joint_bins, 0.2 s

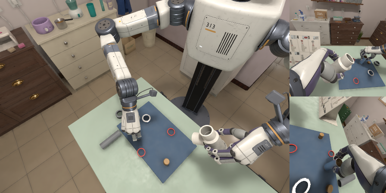R joints 78 47 -92 103 65 -47 24, 568 -125 909, 0 0 -100, 76 65 0, 23, tips 15 26 124, 24 63 125, 6 65 125, -9 41 57, -22 41 52. L joints 46 57 -33 125 70 -69 68, 499 147 1075, -5 -62 -78, -100 1 6, 45, tips 15 -17 124, 23 -76 125, 6 -77 125, -10 -42 56, -22 -41 51. Torso joints 709. Base. Camera 720 55 1529, -44 -35 -83, -57 82 -4

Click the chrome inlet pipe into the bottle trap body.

137 130 133 132 138 118 125 22 128 127 128 128 128 128 128 128 128 128 128 128 128 128 128 128 128 128 128 128 128 128 79 128 128 128 128 128 128 128 128 128 128 128 128 128 128 128 128 128 128 128
